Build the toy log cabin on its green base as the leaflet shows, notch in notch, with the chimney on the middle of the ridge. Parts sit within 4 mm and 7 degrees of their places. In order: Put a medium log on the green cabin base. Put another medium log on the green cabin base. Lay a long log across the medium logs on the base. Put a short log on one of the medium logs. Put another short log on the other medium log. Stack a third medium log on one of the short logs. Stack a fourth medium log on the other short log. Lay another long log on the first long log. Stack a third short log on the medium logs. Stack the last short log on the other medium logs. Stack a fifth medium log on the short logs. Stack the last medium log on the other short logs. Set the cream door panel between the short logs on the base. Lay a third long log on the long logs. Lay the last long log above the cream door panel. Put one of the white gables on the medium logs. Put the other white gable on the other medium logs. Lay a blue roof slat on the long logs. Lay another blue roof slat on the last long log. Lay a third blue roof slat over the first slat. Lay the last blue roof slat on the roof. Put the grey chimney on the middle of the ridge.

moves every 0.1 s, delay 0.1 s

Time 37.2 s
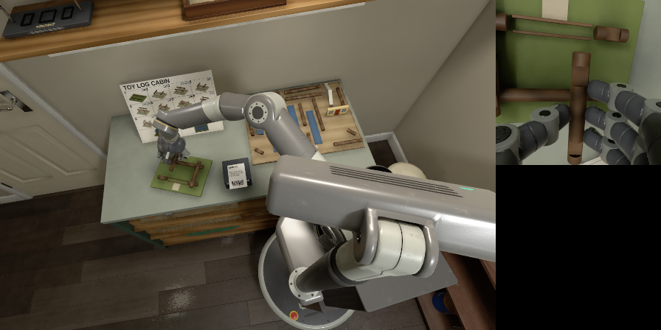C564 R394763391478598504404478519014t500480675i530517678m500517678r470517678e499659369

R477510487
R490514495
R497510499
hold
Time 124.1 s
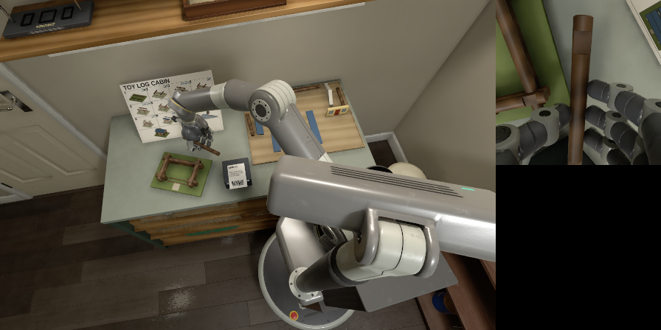C564 R424756402500600499546501589014t500480675i530517678m500517678r470517678e505642363

R450501476500482500500e468525490
R460503481501487501500
R476510489501493501500
R489514495500497501500
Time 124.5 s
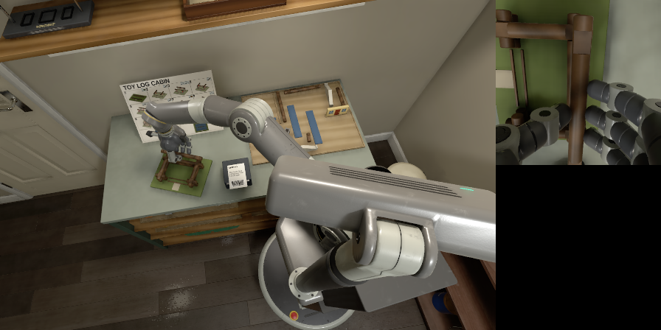C564 R404757392500600500523500597014t500480675i530517678m500517678r470517678e491653359

R497510499
hold
hold
Rt500507498i500495498m500495498r500495498
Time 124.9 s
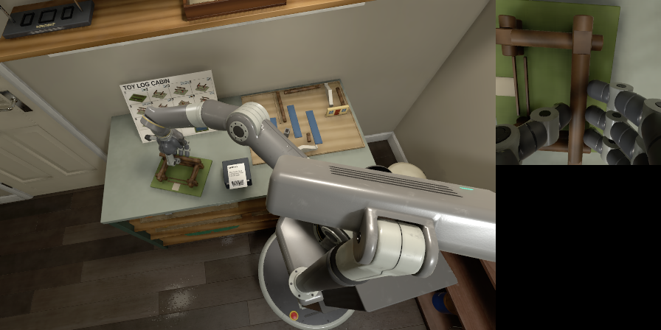C564 R403761392500600500522500598014t500480675i530517678m500517678r470517678e489657358

R500502501
R500508500
R501514499
R501513499501501500500
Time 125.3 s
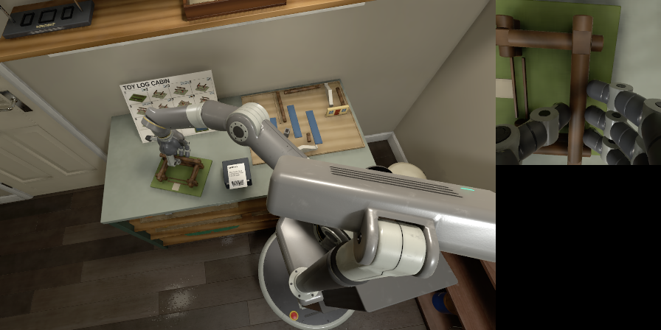C564 R402763392500600500522500598014t500480675i530517678m500517678r470517678e488658358

R500508500
R500503500
hold
hold
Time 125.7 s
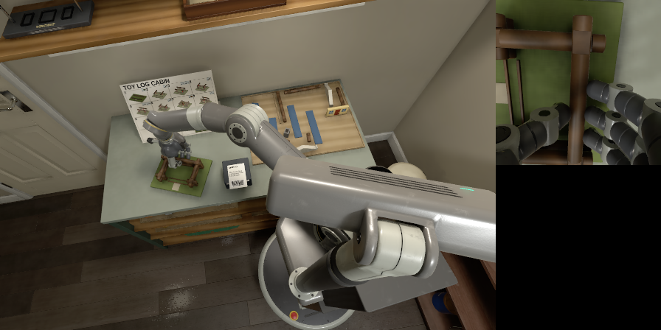C564 R403766392500600501523499597014t500480675i530517678m500517678r470517677e488659358

Rt500506498i500497499m500497499r500497499
Rt500502500i500499500m500499500r500499500
Rt500499500i500501500m500501500r500501500
Rt500498500i500502500m500502500r500502500
Rt500497500i500503500m500504500r500504500
Rt500496500i500504500m500505500r500505500
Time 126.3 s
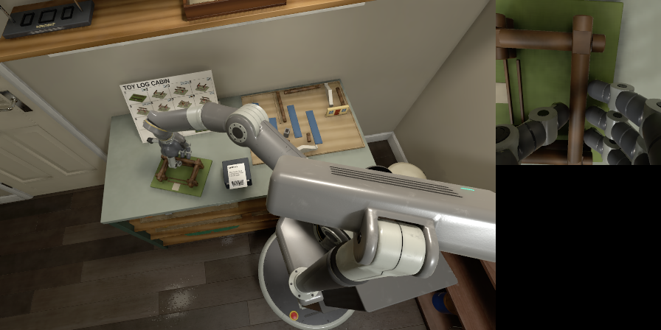C564 R403766392500600501523500597017t500478676i530518678m500518678r470518678e488659358

Rt500495500i500505500m500505500r500505500
Rt500497500i500504500m500504500r500504500
Rt500498500i500503500
hold
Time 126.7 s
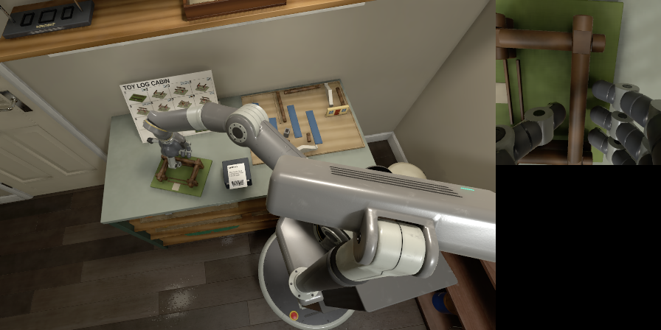C564 R403766392500600501523500597027t500474676i530524678m500524678r470524678e488659358

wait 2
R504485500t500499500i500501500m500501500r500501500
R512472501499499500500
R532472503499497501500
R553482504499496500500e543459510
